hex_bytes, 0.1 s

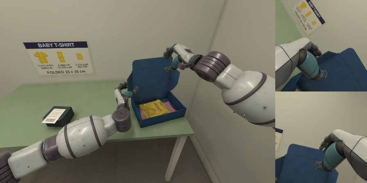R 156 238 611, -38 69 62, 1 -67 74, 49, tips 22 24 153, 30 93 154, 6 93 155. L -38 399 622, 58 0 82, 82 1 -58, 49, tips 22 -23 153, 30 -93 155, 6 -93 154. Base. Head -5 35. Camera 1381, 0 57 82, 100 0 0

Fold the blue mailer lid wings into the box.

82385480882578D76E97B80080080080080080080080080080080080080080080095C800800800800800800800800800800800800800800
